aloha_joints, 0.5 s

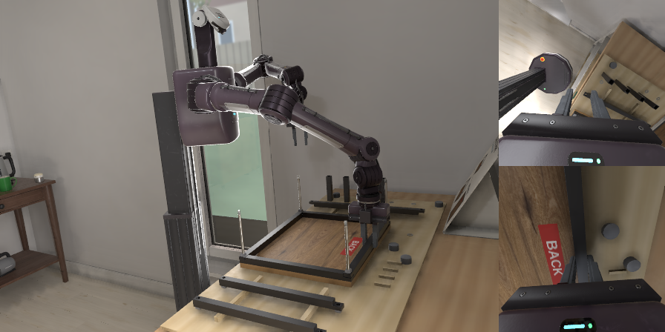R joints 84 37 -123 61 -55 12 -127, 561 -337 45, 0 0 -100, 91 -40 0, 20. L joints 124 59 -121 130 -78 12 68, 371 232 270, 0 0 -100, 100 0 0, 34. Torso joints 860. Base. Camera 385 -1552 564, -13 97 -21, 99 12 -9
[2.166, 1.028, -2.115, 2.277, -1.362, 0.207, 1.190, 0.31, 1.470, 0.646, -2.146, 1.071, -0.958, 0.214, -2.209, 0.18, 0.860, 0.000, 0.000, 0.000]

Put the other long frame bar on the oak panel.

[2.166, 1.030, -2.115, 2.277, -1.362, 0.205, 1.189, 0.31, 1.468, 0.637, -2.147, 1.061, -0.958, 0.221, -2.217, 0.00, 0.860, 0.000, 0.000, -0.001]
